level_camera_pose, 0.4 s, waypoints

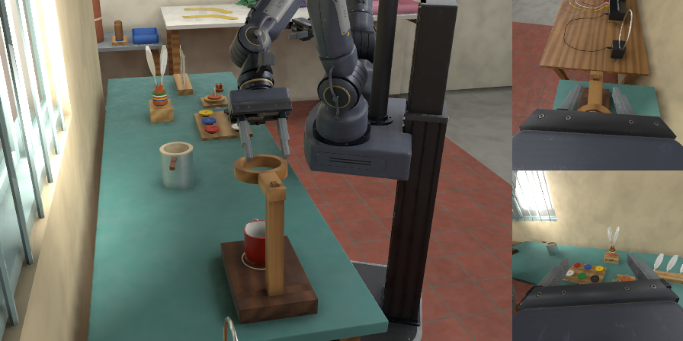R 95 436 2068, -87 7 -49, -49 -6 87, 110. L 19 416 945, 14 69 -71, -98 0 -20, 57. Base. Camera 714, 0 43 90, 100 0 0
R524609767413507451451494587110 L505604486514569429402500480057 B500500500

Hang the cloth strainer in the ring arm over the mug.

L494602505513569429402500482052
